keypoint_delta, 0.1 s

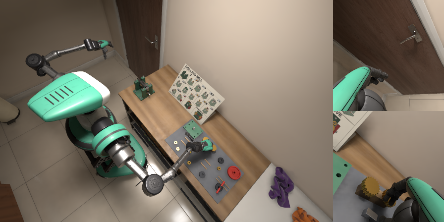R 368 1111 292, 27 96 -9, 87 -20 45, 28, tips 15 25 125, 23 69 126, 6 68 125, -10 40 66, -22 39 60. L -397 929 1002, 7 98 20, -35 21 -91, 96, tips 15 12 123, 21 -106 124, 4 -106 125, -13 -107 122, -28 -104 102. Base. Camera 1187, 7 88 46, 100 -7 0

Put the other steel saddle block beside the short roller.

R499507502497500495505497499t500500500i500500500m500500500r500500499l500500499 L500500500 B500500500
